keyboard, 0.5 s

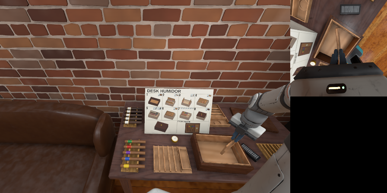R 435 529 326, 1 100 -1, 52 -1 -86, 5. Base. Camera 707, 0 64 77, 100 0 0

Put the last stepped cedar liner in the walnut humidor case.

> a75 f1 q30 x5
